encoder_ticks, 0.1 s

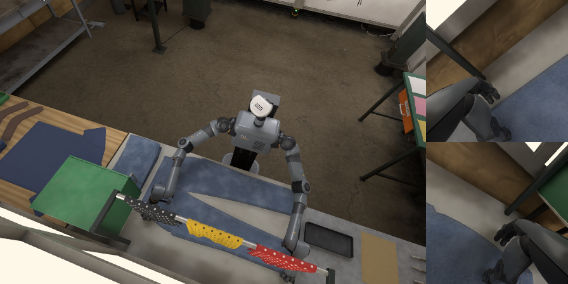R joints 46 56 -37 63 48 -58 35, 723 -486 850, 0 0 -100, 93 -37 0, 62, tips 17 7 124, 27 86 125, 6 86 124, -16 86 121. L joints 53 43 -32 53 52 -58 10, 769 382 848, -1 -1 -100, -100 0 1, 62, tips 17 -7 124, 27 -86 125, 6 -86 125, -16 -87 121. Torso joints 582. Base. Camera 918 -88 2290, -50 -12 -86, -30 95 5
2567,2684,1631,2765,2594,1389,2448,62,17,7,124,27,86,125,6,86,124,-16,86,121,2656,2533,1679,2648,2639,1393,2165,62,17,-7,124,27,-86,125,6,-86,125,-16,-87,121,582,0,0,2048

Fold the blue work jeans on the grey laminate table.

2563,2679,1629,2757,2591,1399,2447,63,17,7,124,28,86,125,6,86,124,-17,86,121,2652,2527,1677,2642,2636,1402,2164,62,17,-7,124,27,-86,125,6,-86,125,-17,-87,121,582,0,0,2048
